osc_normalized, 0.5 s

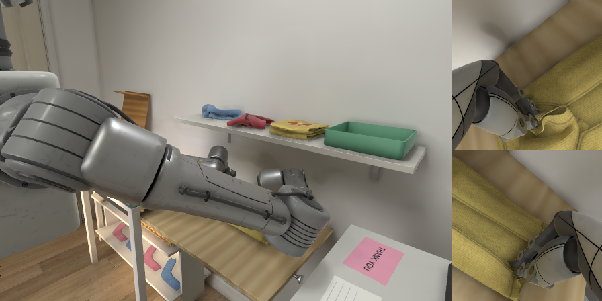R 707 -157 751, -22 -1 -97, 97 5 -22, 0, tips 18 47 134, 27 55 136, 8 52 136, -11 51 131. L 741 81 757, -23 -1 -97, -97 -5 23, 0, tips 18 -45 134, 26 -56 136, 5 -47 132, -12 -52 132. Base. Camera 2 -589 1299, 70 66 -29, 69 -72 2

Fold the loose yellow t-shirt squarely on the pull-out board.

[0.030, -0.001, 0.002, -0.004, -0.010, -0.004, 1.00, 0.000, 0.000, 0.000, 0.000, 0.000, 0.000, 0.000, 0.000, 0.000, 0.000, 0.000, 0.000, 0.019, 0.003, -0.001, 0.002, -0.014, 0.001, 1.00, 0.000, 0.000, 0.000, 0.000, 0.000, 0.000, 0.000, 0.000, 0.000, 0.000, 0.000, 0.000, 0.000, 0.000, 0.000]
